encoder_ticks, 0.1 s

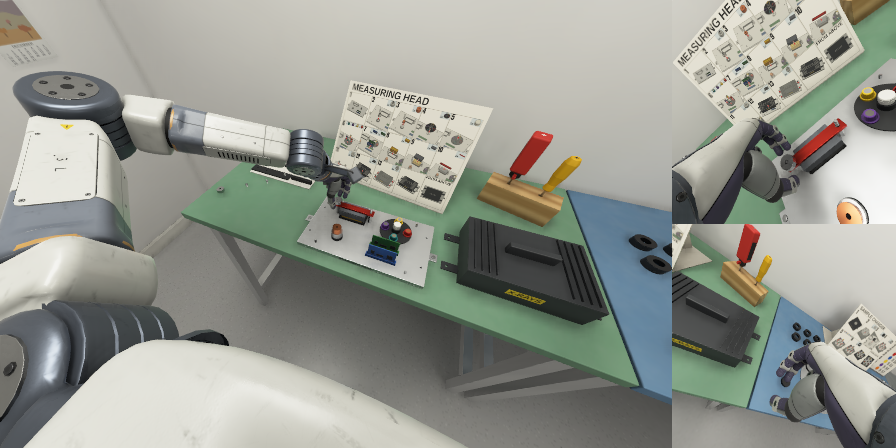R joints 124 105 -101 128 76 -82 35, 394 -455 188, 0 0 -100, 98 -21 0, 28, tips 15 26 125, 24 68 125, 7 68 125, -10 40 66, -21 40 59. L joints 109 53 -120 115 59 -53 68, 558 210 72, 0 0 -100, -99 12 0, 38, tips 15 -20 124, 24 -73 125, 6 -73 125, -10 -40 66, -21 -39 59. Torso joints 618. Base. Head 23 49. Camera 121 31 507, 60 26 -76, 39 -92 0
3462,3241,899,3505,2912,1110,2441,28,15,26,125,24,68,125,7,68,125,-10,40,66,-21,40,59,3294,2652,683,3357,2717,1446,2825,38,15,-20,124,24,-73,125,6,-73,125,-10,-40,66,-21,-39,59,618,0,0,2048,2309,2606

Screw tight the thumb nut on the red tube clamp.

3462,3241,899,3505,2912,1111,2441,28,15,26,125,24,68,125,7,68,125,-10,40,66,-21,40,60,3268,2589,716,3361,2679,1257,3101,38,15,-20,124,24,-73,125,6,-73,125,-10,-40,66,-21,-39,59,618,0,0,2048,2307,2606
